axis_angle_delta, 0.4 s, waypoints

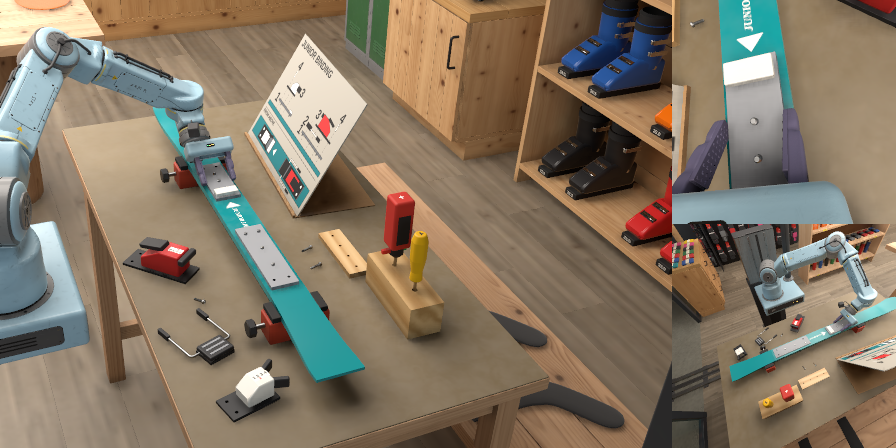R 513 240 80, 0 -77 -64, -100 0 0, 55. Base. Camera 36 -1384 1069, 37 75 -55, 91 -41 5

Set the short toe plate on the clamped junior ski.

position: -0.2 -0.1 0.3; rotation: 0.77 0.63 0.00 0.1; gripper: 7.2
base: 0.0 0.0 0.0
